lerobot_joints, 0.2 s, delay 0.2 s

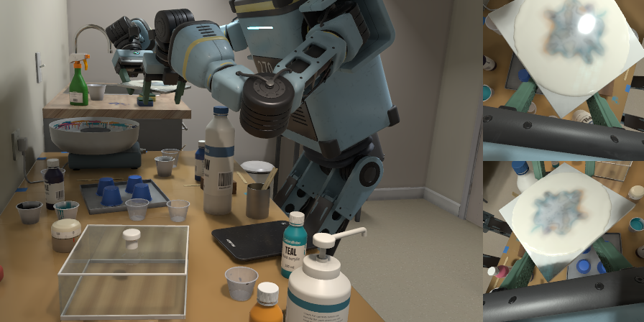R joints 93 41 -66 104 -69 73 -52, 454 -73 979, -22 68 -70, 95 31 1, 84. L joints 80 32 -50 118 -101 88 -15, 436 48 969, 3 -54 -84, -100 -5 0, 70. Torso joints 423. Base. Camera 671 1202 1117, -36 -90 -25, -93 36 5
{"right_j1.pos": 92.6, "right_j2.pos": 41.3, "right_j3.pos": -65.6, "right_j4.pos": 103.6, "right_j5.pos": -69.3, "right_j6.pos": 73.3, "right_j7.pos": -52.5, "right_grip.pos": 76, "left_j1.pos": 79.7, "left_j2.pos": 31.7, "left_j3.pos": -49.8, "left_j4.pos": 117.6, "left_j5.pos": -100.6, "left_j6.pos": 87.6, "left_j7.pos": -14.9, "left_grip.pos": 64, "t1.pos": 423.3, "forward.pos": 0.0, "left.pos": 0.0, "turn_left.pos": 0.0}

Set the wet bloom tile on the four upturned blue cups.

{"right_j1.pos": 92.4, "right_j2.pos": 41.1, "right_j3.pos": -65.7, "right_j4.pos": 103.7, "right_j5.pos": -69.3, "right_j6.pos": 73.3, "right_j7.pos": -52.7, "right_grip.pos": 76, "left_j1.pos": 79.7, "left_j2.pos": 31.7, "left_j3.pos": -49.8, "left_j4.pos": 117.7, "left_j5.pos": -100.8, "left_j6.pos": 87.5, "left_j7.pos": -14.4, "left_grip.pos": 64, "t1.pos": 423.4, "forward.pos": 4.4, "left.pos": 4.0, "turn_left.pos": -0.7}
